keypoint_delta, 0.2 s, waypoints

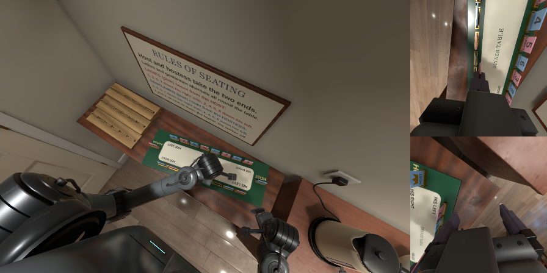R 221 737 -91, 0 100 0, 23 0 -97, 94. L 16 724 104, 0 100 1, 44 -1 90, 2. Base. Camera 1674, 0 93 37, 100 0 0

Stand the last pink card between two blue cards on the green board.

R500500499 L535522480496499496503499503 B500500500
